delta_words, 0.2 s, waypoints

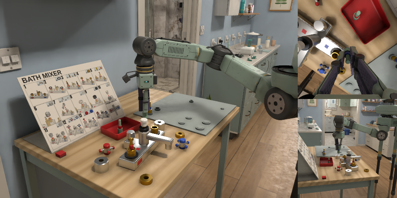R -15 368 917, 1 100 0, -19 0 98, 13. Base. Camera 495, 0 34 94, 100 0 0

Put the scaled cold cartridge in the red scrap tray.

R left 36 down 3 away 34 cw 6 tipleft 1 close 12
